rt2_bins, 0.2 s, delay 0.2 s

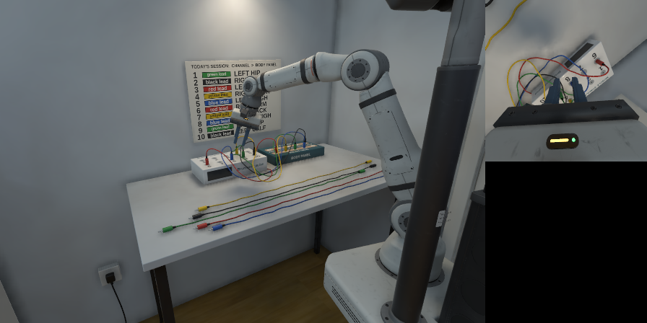R 564 353 174, 24 24 -94, 32 90 31, 23. Base. Camera -399 573 427, 92 -22 -32, -24 -97 -4

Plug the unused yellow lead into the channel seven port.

0 110 138 122 139 149 111 202 128 128 128
